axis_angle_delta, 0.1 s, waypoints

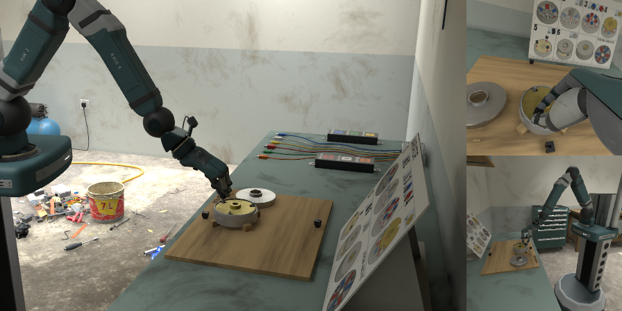R 607 4 902, 24 38 -89, 82 -57 -2, 2, tips 15 34 125, 16 58 126, 7 44 65. Base. Camera 773 -1189 1382, -11 95 -31, 99 12 0

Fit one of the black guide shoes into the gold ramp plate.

position: 0.1 0.0 -0.7; rotation: -0.69 0.54 0.49 0.8; gripper: 0.1; thumb: 0.1 0.8 -0.3; index: 0.1 -0.8 -0.3; middle: 0.0 0.0 0.0
base: 0.0 0.0 0.0
